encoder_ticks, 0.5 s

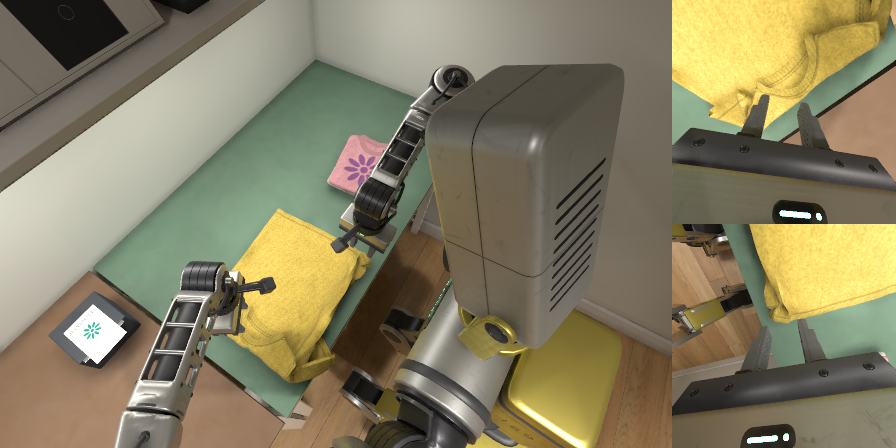R joints 103 36 -100 132 -88 82 3, 307 -94 878, 7 0 -100, 100 4 7, 36. L joints 111 45 -114 107 -78 77 -86, 429 193 877, -1 0 -100, -59 80 0, 39. Torso joints 320. Base. Camera 137 228 1595, 31 -41 -86, -81 -58 -2
3218,2454,913,3548,1052,2979,2085,36,3308,2560,749,3263,1158,2930,1068,39,320,0,0,2048

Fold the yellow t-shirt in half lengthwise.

3189,2460,871,3603,949,2962,2146,36,3303,2551,714,3284,1140,2885,1319,39,319,0,0,2048
